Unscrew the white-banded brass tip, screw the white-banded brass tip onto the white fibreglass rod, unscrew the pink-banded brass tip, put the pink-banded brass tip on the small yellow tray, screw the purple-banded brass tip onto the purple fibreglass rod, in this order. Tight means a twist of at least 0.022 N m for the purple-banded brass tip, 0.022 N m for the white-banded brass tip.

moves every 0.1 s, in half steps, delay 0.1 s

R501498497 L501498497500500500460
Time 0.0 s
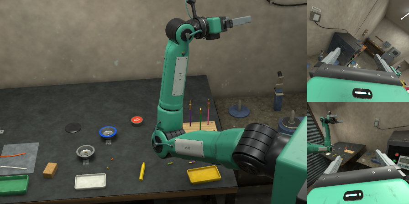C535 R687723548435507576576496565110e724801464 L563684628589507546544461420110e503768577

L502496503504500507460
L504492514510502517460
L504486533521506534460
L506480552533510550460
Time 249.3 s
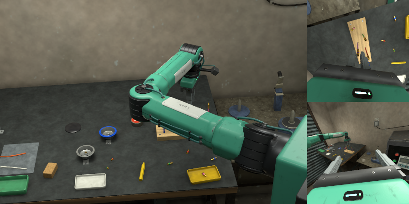C535 R687723548435508576576497565110e724800463 L526788659500600499486499401016e485726575

L498494497502378499500
L501496497500378500500
L501498497500378500500
L502498496500378500500
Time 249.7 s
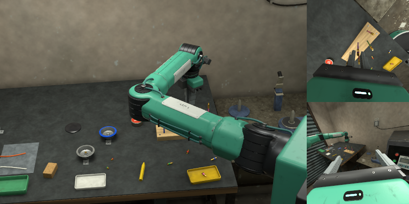C535 R687723548435508576576497565110e724800463 L526788659500600500559500419016e485726575

L501496497500378500500
L501496497500378500500
L501498497500378500500
L501498497500378500500
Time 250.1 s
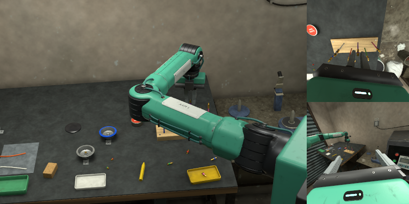C535 R687723548435508576576497565110e724800463 L526788659500600499600500494016e485726575

L501498497501378502500
L501496497501378502500
L501496497500378500500e500494504
L501496497500378500500
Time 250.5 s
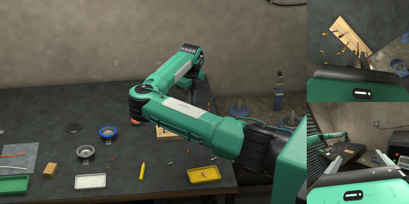C535 R687723548435508576576497565110e724800463 L526788659500600500568500573016e485726575

L501496497500378500500
L501498497500380500500
L501498497500380500500
L501498497500378500500
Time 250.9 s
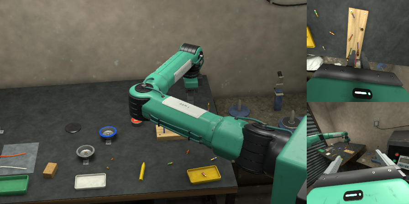C535 R687723548435508576576497565110e724800463 L526788659500600500487500599016e485725575

L501498497500386500484
L501496497500426500500
hold
hold
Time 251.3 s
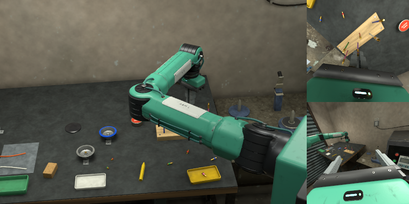C535 R687723548435508576576497565110e724800463 L526788659500600499429501571007e485726575

L501496497500508500500
L501496497500548500500
L501496497500594500500
L501496497502618499500
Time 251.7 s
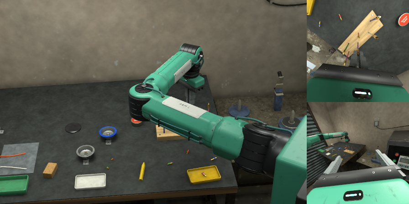C535 R687723548435508576576497565110e724800463 L526788659500600499447501585007e485726575

L501496497502622499500
L501496497501622502500
L501496497501622502500
L501496497500622500500
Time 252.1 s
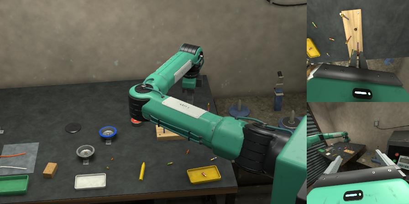C535 R687723548435508576576497565110e724800463 L526788659500600500532500595007e485726575

L501496497500622500500
L501496497500620500500
L501496497500622500500
L501496497500622500500
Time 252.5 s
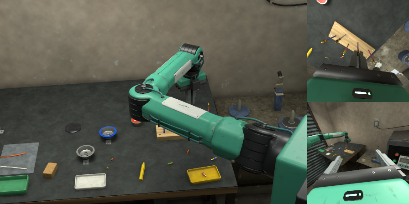C535 R687723548435508576576497565110e724800463 L526788659500600499593500536007e485726575

L501496497500622500500
L501496497500622500500
L501496497500622500500e500494504
L501496497500622500500
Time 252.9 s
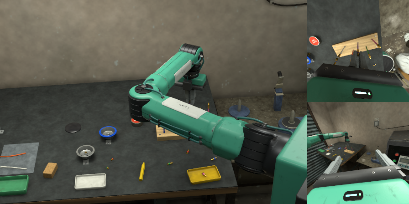C535 R687723548435508576576497565110e724800463 L526788659500600500587500451007e485726575

L501496497500622500500
L501496497500622500500
L501496497500622500500
L501496497500620500500
